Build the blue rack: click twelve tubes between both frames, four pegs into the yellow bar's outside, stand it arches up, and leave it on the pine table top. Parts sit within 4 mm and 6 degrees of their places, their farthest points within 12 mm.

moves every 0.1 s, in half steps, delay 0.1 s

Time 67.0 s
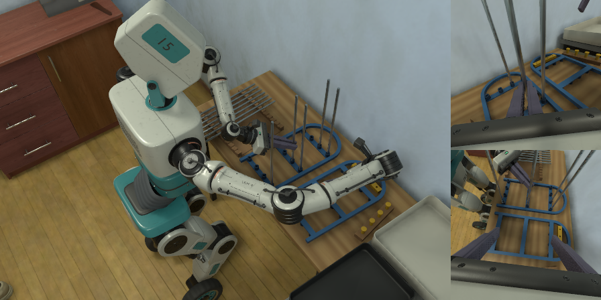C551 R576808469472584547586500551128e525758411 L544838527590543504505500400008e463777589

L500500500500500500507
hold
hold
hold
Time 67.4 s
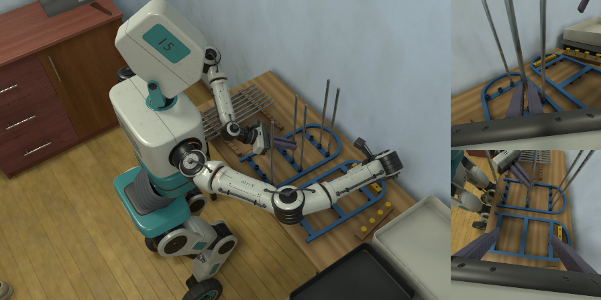C551 R576808469472584547586501551128e525758411 L544838526590543504505500400015e463777589

hold
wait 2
L487500501
L471502502499498503500e496494509
L453504508496498509500e493486516
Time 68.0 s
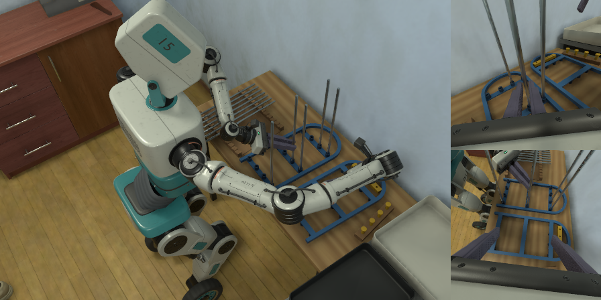C551 R576808469472584547586501551128e525758411 L542838527590543504505500400015e463777589

L445508518494496518500
L447512528493492526500
L451514535489490531500
L454514536488490533500e477474535
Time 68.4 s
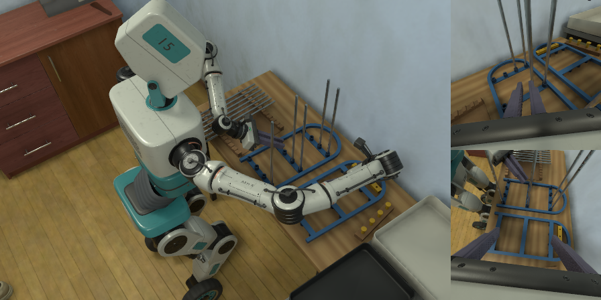C551 R576808469472584547586501551128e525758411 L530839531582556506510496401015e460774595

L454514536489490535500e478470533
L454514536489490535500e475476535
L451514535488490533500e473480536
Re500498500 L451514535488490533500e472478531
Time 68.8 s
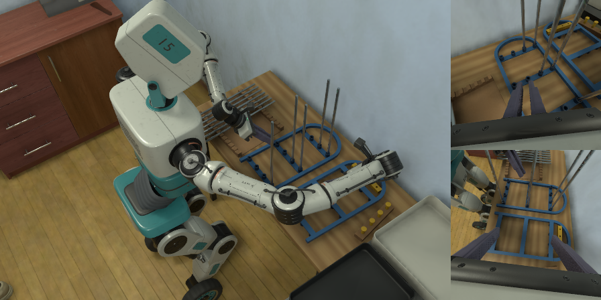C551 R576808469472584547586501551128e525758411 L520843539564576505519490402015e455769603

L451514535489490535500
L452512537489488535500
L451510535488488533500
L448512534489490535500
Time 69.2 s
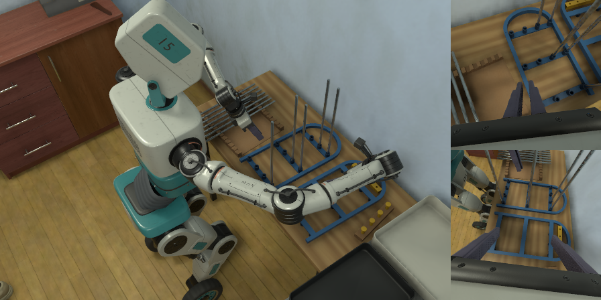C551 R576808469472584547586501551128e525758411 L509845547542591502530488405015e448765610

L448512534489490535500
L450510533488490533500
L449508532488490533500
L450508533489488535500
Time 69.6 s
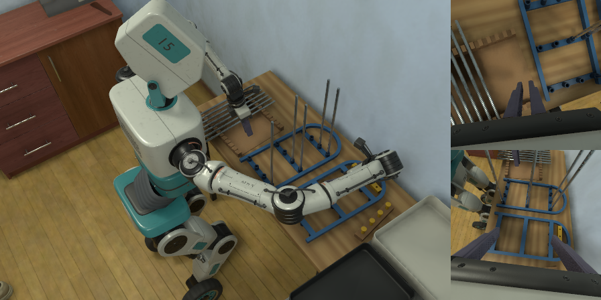C551 R576808469472584547586501551128e525758411 L498847555518598495540488409015e442765615

L450508533489488535500
Re500500500 L449508532489490535500e483504511
L449506532489490535500
L450506533490490532500
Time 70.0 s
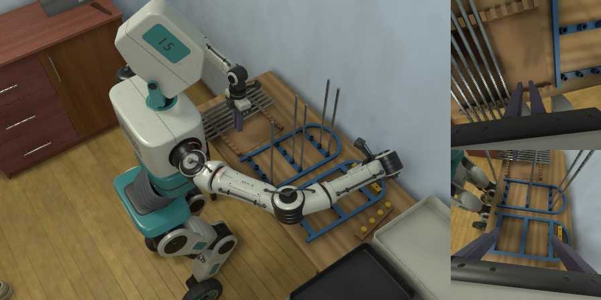C551 R576808469472584547586501551128e525758411 L486849562492599487550493414015e437766619

L450506533490490532500
L456510527490492530500
L464514522491492524500
L476514515494496518500
